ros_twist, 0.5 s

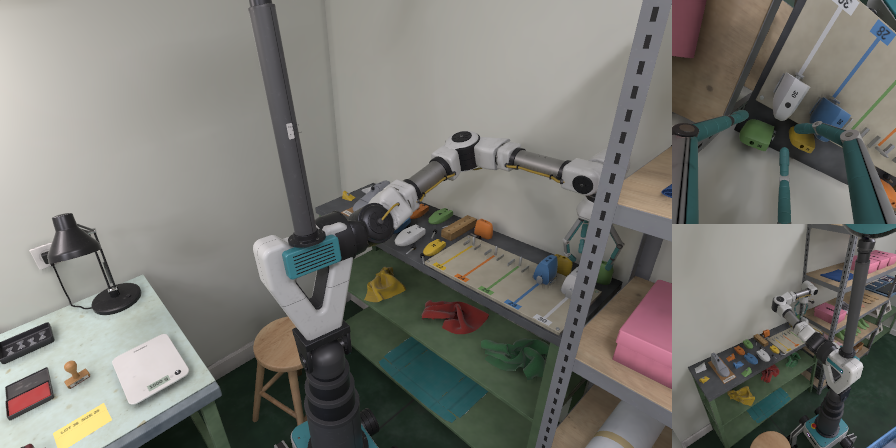R -212 -738 89, 9 -13 -99, 98 17 7, 65, tips 0 -67 199, 21 13 199, -21 13 199. Base. Camera -764 304 813, 78 -39 -49, -49 -87 -9

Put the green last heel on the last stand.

twist: {linear: {x: 0.013, y: -0.068, z: -0.023}, angular: {x: -0.17, y: 0.04, z: 0.08}}
gripper: {position: 0.065}
thumb: {thumb_x: 0.000, thumb_y: 0.000, thumb_z: 0.000}
index: {index_x: 0.000, index_y: 0.000, index_z: 0.000}
middle: {middle_x: 0.000, middle_y: 0.000, middle_z: 0.000}
cmd_vel: {linear: {x: 0.000, y: 0.000}, angular: {z: 0.000}}
